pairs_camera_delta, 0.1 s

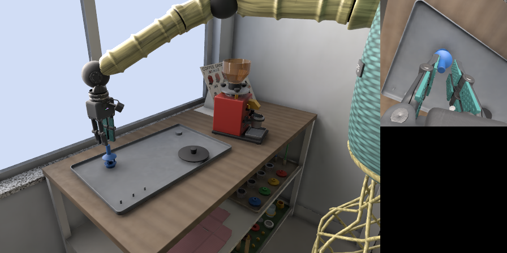R -307 40 919, -1 90 43, 48 -37 79, 25. Base. Camera 1327, 1 -91 -42

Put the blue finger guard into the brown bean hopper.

position x=+3 y=+2 z=-1 | base forward=+0 left=+0 turn_left=+0.0
